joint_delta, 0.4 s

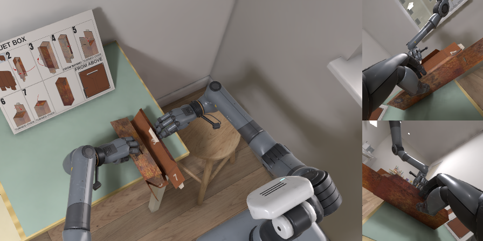R joints 27 22 -11 61 113 -85 -95, 549 -78 77, -1 76 -65, -1 65 76, 19, tips 17 29 124, 25 65 125, 6 64 124, -14 65 121. L joints 27 39 -34 85 111 -62 -78, 532 66 70, 1 -49 -87, -1 87 -49, 26, tips 17 -26 124, 25 -68 125, 6 -68 125, -14 -68 121. Torso joints 763. Base. Camera 35 371 1482, 33 -33 -88, -50 -85 13

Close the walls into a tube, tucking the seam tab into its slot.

R497484490524489525516501t500500500i500499500m500500500r500500500 L501499499499499500500499t500500500i500501500m500500500r500500501 B500500500
